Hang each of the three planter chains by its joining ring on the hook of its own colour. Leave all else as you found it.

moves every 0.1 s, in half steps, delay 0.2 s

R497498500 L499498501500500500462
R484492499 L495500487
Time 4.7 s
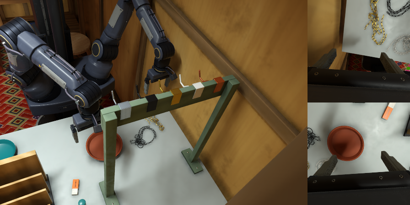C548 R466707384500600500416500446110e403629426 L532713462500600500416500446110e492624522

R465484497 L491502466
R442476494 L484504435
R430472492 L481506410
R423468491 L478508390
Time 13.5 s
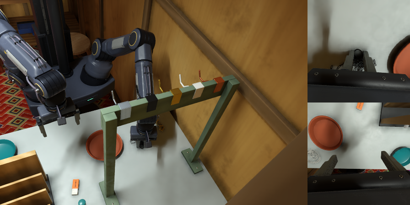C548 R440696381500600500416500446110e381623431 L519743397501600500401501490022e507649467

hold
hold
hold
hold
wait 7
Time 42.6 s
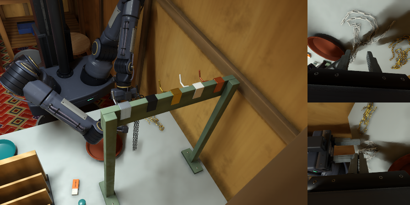C548 R491725425533552579513580441002e408653398 L496730430509586450585520549040e493624514

hold
hold
hold
hold
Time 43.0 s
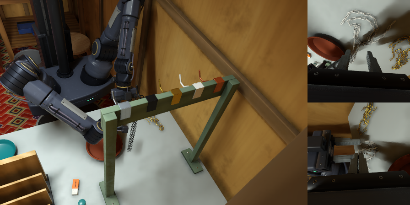C548 R491725425533552578513580441002e408653398 L496730430509586450585520549040e493624514

hold
hold
hold
hold
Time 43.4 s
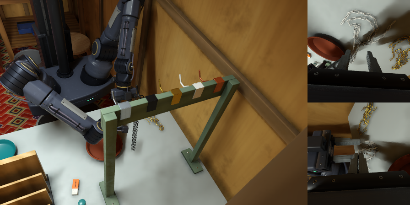C548 R491725425533552578513580441002e408653398 L496730430509586450585520549040e493624514

hold
hold
hold
hold
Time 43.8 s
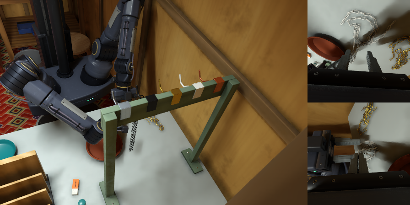C548 R491725425533552578513580441002e408653398 L496730430509586450585520549040e493624514

hold
hold
R499498499
R500496497
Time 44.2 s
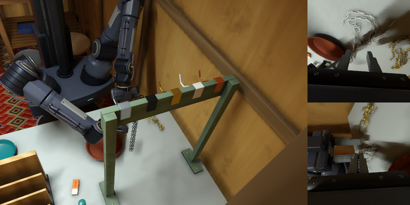C548 R491725425533552578513580441002e408653398 L496730430509586450585520549040e493624514

R501492493
R501490490 L497500503499500499500
R503490489
R504488487
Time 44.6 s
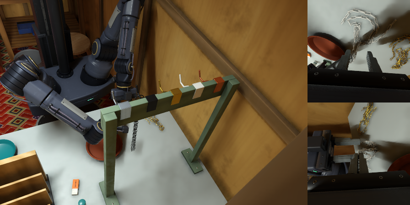C548 R491725424533552579513580441002e408653398 L496730430509586449585520549040e493624514

R504486484500502497500
R505484483 L497504509
R507484481
R507482479
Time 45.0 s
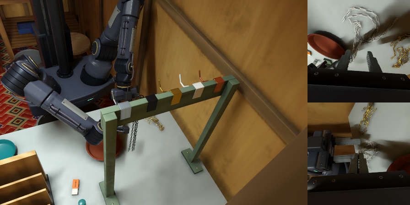C548 R491724424532552579513580442002e408654398 L496729429509585448585521549040e493623514

R507482479
R505484480
hold
hold
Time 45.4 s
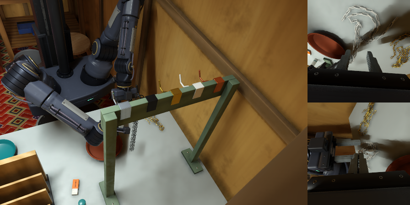C548 R493722421533552579513580442000e409654398 L496730430510585449585520549040e493623514

hold
L499500501500500500500
hold
hold
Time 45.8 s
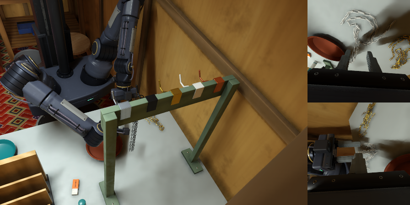C548 R493722420534552579513580441000e408654398 L496730430509586449585520549040e493623514

hold
hold
hold
hold
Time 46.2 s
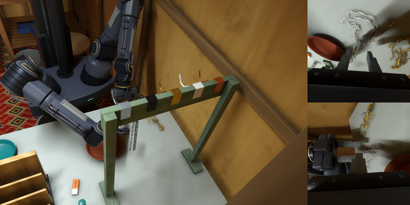C548 R493722420534552579513580441000e408654398 L496730430509586449585520549040e493623514

hold
hold
R487496499506506508520 L492500503502490507500
R476494496512514517500 L483502503505482513500
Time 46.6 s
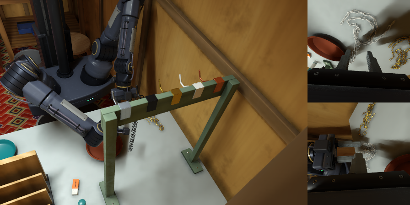C548 R493722420534552579513580441000e408654398 L496730430509586449585520549040e493623514

R467492494516520524500 L476504505506474517500
R466490495516522526500 L473506505506470520500
R463490495519524529500 L470506505506466522500
R460490492522528532500 L468506505506464525500
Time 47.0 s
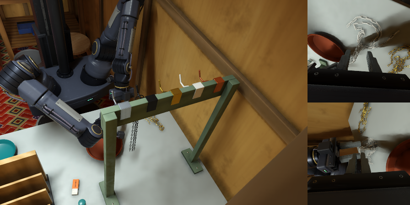C548 R488721419536550579497585448016e405652398 L492731431508588453575525561040e493623513

R457492493525530535500 L466506504508462527500
R459492494523530536500 L463506504508460527500
R457494495526530539500 L460506504509458528500
R459496497526532539500 L460504504509456531500
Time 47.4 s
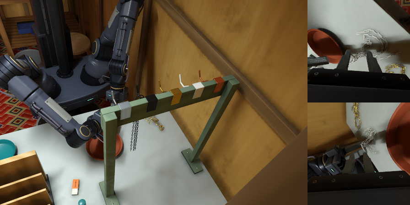C548 R479719418541546579464588468020e397647400 L485733432503592460548534581040e493623510

R460498498528534540500 L460504501509454531500
R465500499528534540500 L462504499509454531500
R466502501529534542500 L460502498508454532500
R469506504528534543500 L460502498509454534500
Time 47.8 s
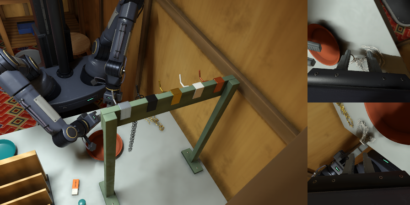C548 R472718417546543578439579493020e393644401 L478734432496594465517535592040e493624507

R473508505526534542500 L460502498509456531500
R476510508526534539500 L463502498509456531500
R479512508526532539500 L465500497508456530500
R480514509525530538500 L467500494508458530500
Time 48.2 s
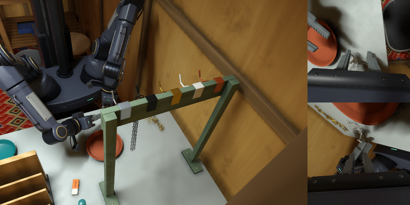C548 R466720417552543574421556524020e389640404 L470735431485594468479528594040e493624504

R485514510523530536500 L469500492509460528500
R486514509522528535500 L472500495508462527500
R488514510521526531500 L476500496506466525500
R489514509518524528500 L479500496506468522500
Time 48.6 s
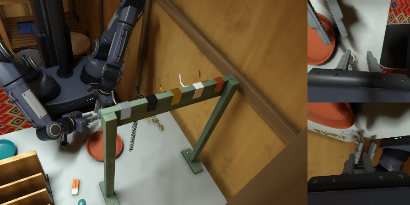C548 R462723419557544569418524552020e387637407 L463735429475591468444513582040e494625501

R492512509516520524500 L480500495505472518500
R493510507513516521500 L483498498505478515500
R494506506509510514500 L490498499502488510500
hold
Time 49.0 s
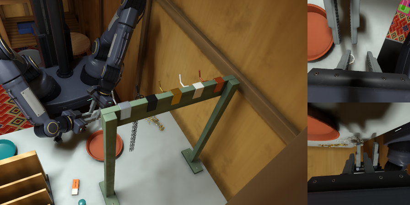C548 R461726420559546566424505565020e387636409 L460735429470589466429502570040e494626499

hold
L499500501500500500500
hold
hold
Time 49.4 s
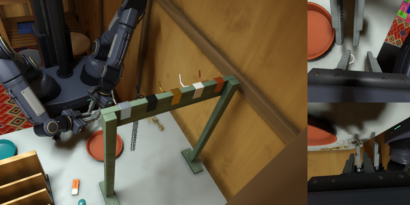C548 R460726421559547565426500567020e388636409 L459735428468588465426500568040e495626499

hold
hold
hold
hold
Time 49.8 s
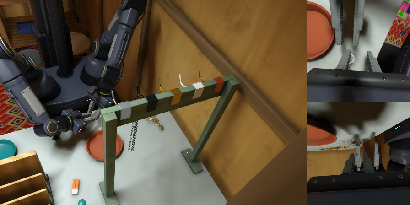C548 R460726421559547565426500567020e388636409 L459735428468588466426500568040e495626499

hold
R500500503500500500494
R503502506
R506504508
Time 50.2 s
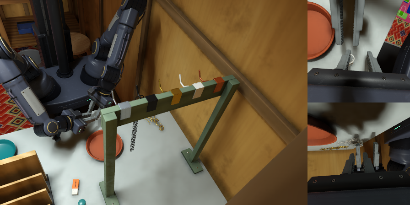C548 R460726421559547565426500567020e388636409 L459735428468588466426500568040e495626499

R507504510
R507504510
R506504508
R506504508
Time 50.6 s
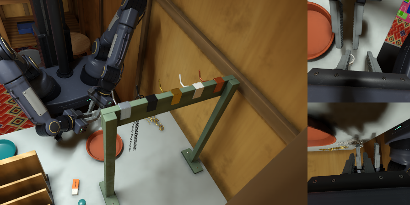C548 R462727422559547565426500567020e389636409 L459735428468588466426500568040e495626499

R507504510
R507504510
R507504510
R506506508
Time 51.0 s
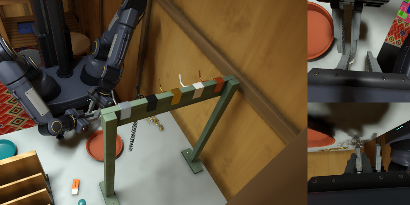C548 R463729424559547565426500567014e390636408 L459735428468588466426500568040e495626499

R507506510
R497498500 L497498500
hold
hold
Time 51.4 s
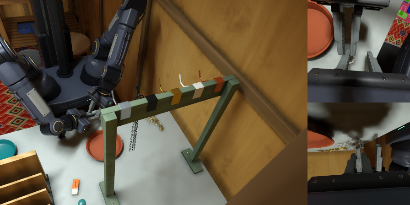C548 R464729425559547565426500567014e391637408 L459736429468588466426499567040e495626499

hold
hold
hold
hold
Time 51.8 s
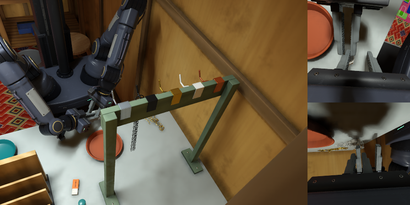C548 R464729424559547565426500567014e390637408 L459735429468588466426500567040e495626499

hold
hold
hold
hold
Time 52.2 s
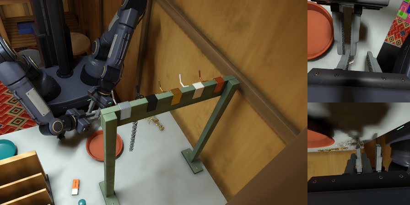C548 R464729424559547565426500567014e390637408 L459735429468588466426500568040e495626499

R499500501501502499500
R497502500
R499504501
R502504504
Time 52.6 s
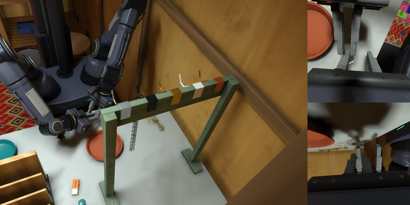C548 R464729424560547565426500568014e390637408 L459735429468588466426500568040e495626499

R504506507
R507506510
R499498501 L499498501
hold
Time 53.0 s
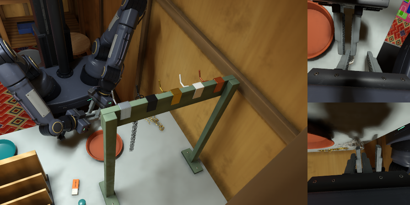C548 R464730424560546565426500568014e390638407 L459736429468588466426499567040e495626499

hold
hold
hold
hold
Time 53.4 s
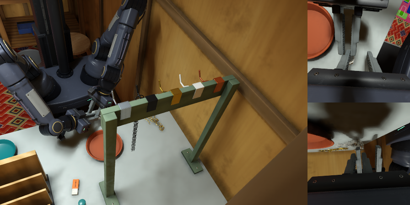C548 R464730424560547565426500568014e390637407 L459735429468588465426500568040e495626499

hold
hold
hold
hold
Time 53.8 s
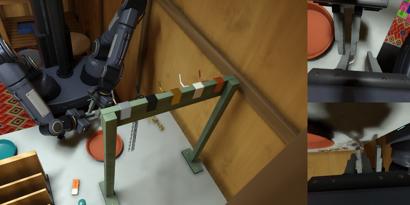C548 R464730424560547565426500568014e390637407 L459735429468588465426500568040e495626499

R500498500500502500503
R497496497504504504500
R496494499509506511500
R497494500513510515500
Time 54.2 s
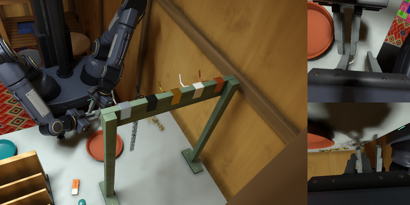C548 R464730424560547565427498569014e390637408 L459735429468588465426500568040e495626499

R500496503515512517500
R502498504
R503500506
R506504508
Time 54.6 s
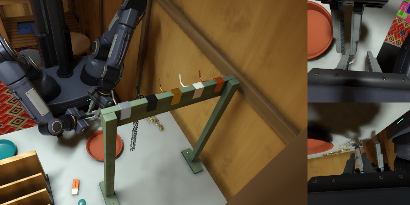C548 R463729424560547565433486572017e390637409 L459735429468588466426500568040e495626499

R507506510500500500500
R507504510
R504504510
R504504510
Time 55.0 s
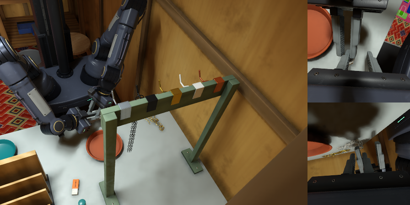C548 R465730425560547565433485573017e392637408 L459735429468588466426500568040e495626499

R507504510
R507504510
hold
hold
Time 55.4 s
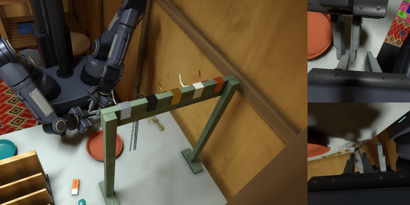C548 R466731427560547565433485573017e393638408 L459735429468588466426500568040e495626499

R499500501
hold
hold
hold
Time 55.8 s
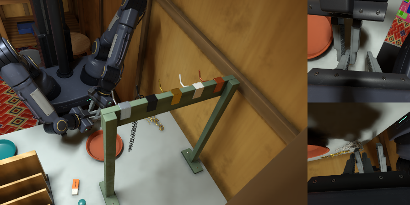C548 R466731427560547565433485573017e393638408 L459735429468588466426500568040e495626499

hold
hold
hold
hold
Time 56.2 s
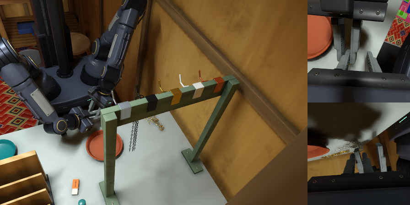C548 R466731427560547565433485573017e393638408 L459735429468588466426500568040e495626499

hold
hold
hold
hold
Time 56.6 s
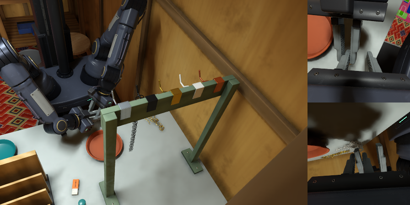C548 R466731427560547565433485573017e393638408 L459735429468588466426500568040e495626499

hold
hold
L499498499
L499496499
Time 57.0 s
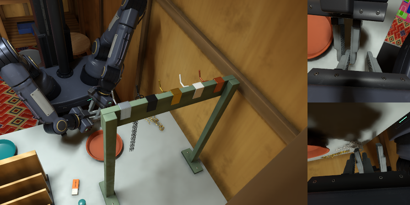C548 R466731427560547565433485573017e393638408 L459735429468588466426500568040e495626499

L499492501
L500490503
L502488504
L504486504
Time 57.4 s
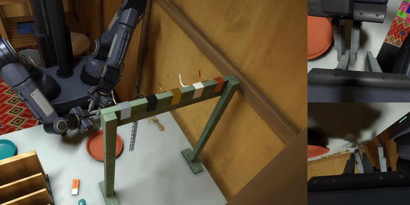C548 R467731427560547565433485573017e393638408 L459735429468588466426499568040e495626499

L504486504
L504484504
L506482506
L506480506
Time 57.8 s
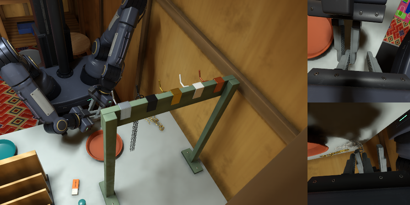C548 R467730428560546566432485572017e393638408 L459734429467588466427499568040e495626501

L506480506
L507480504
L509478505
L509476505
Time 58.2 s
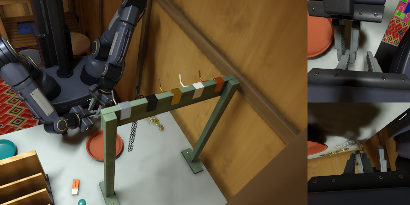C548 R467729428560545566432485572016e393638408 L459732430467588467427498568040e495625503

L510474507
L510472507
L510472507
hold
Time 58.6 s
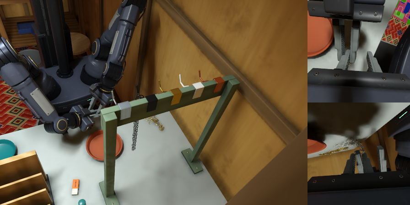C548 R467729429560544567432485572016e393638408 L460731430466588467427497568040e495625504

R499500501500500500500 L499500499499498499500
L500500497
hold
hold
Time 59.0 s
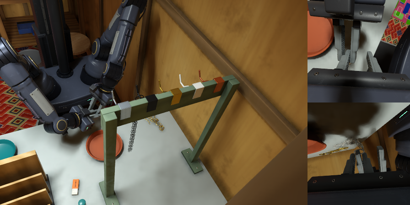C548 R467728429561542567432485571017e393638408 L459732430465588468427496568040e495625504

hold
hold
L500498503499500499500
hold
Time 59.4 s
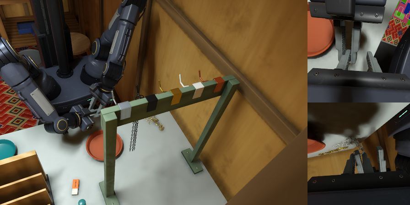C548 R468728429560543567432485571017e393638408 L460731430467588467427498568040e495625504

hold
hold
hold
hold
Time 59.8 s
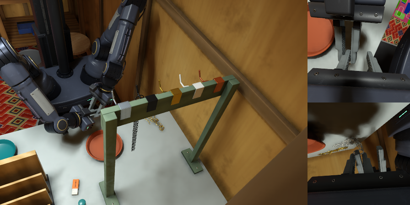C548 R468728429560543567432485571017e393638408 L460731430467588466427498568040e495625504

hold
hold
hold
hold
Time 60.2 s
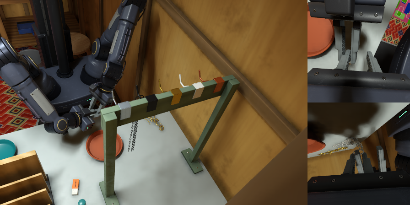C548 R468728429560543567432485571017e393638408 L460731430467588466427498568040e495625504

hold
hold
hold
hold
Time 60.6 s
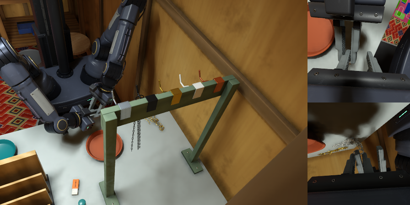C548 R468728429560543567432485571017e393638408 L460731430467588466427498568040e495625504

hold
hold
hold
hold
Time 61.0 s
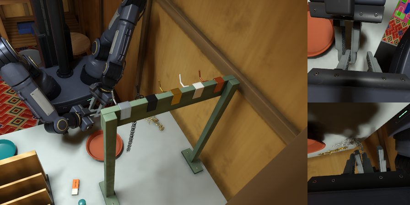C548 R468728429560543567432485571017e393638408 L460731430467588466427498568040e495625504

hold
hold
hold
hold
